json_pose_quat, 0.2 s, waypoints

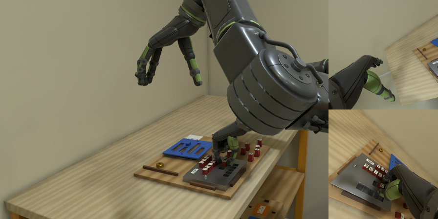R 408 -56 49, 3 -2 -100, 99 -15 3, 7, tips 15 32 124, 16 62 125, 6 45 63, -11 42 56, -22 42 51. L 442 254 369, 0 0 -100, -100 0 0, 96, tips 15 12 123, 21 -106 124, 4 -106 125, -13 -107 122, -28 -104 102. Base. Camera 147 936 515, 40 -87 -27, -91 -41 -5
{"right": {"position": [0.408, -0.056, 0.049], "rotation": [0.015, 0.759, 0.651, 0.006], "gripper": 0.007, "thumb": [0.015, 0.032, 0.124], "index": [0.016, 0.062, 0.125], "middle": [0.006, 0.045, 0.063], "ring": [-0.011, 0.042, 0.056], "little": [-0.022, 0.042, 0.051]}, "left": {"position": [0.442, 0.254, 0.369], "rotation": [0.001, 0.707, -0.707, -0.001], "gripper": 0.096, "thumb": [0.015, 0.012, 0.123], "index": [0.021, -0.106, 0.124], "middle": [0.004, -0.106, 0.125], "ring": [-0.013, -0.107, 0.122], "little": [-0.028, -0.104, 0.102]}, "base": [0.000, 0.000, 0.000]}

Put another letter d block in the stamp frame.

{"right": {"position": [0.408, -0.057, 0.051], "gripper": 0.008, "thumb": [0.016, 0.032, 0.124], "index": [0.016, 0.063, 0.125], "ring": [-0.011, 0.043, 0.056]}}
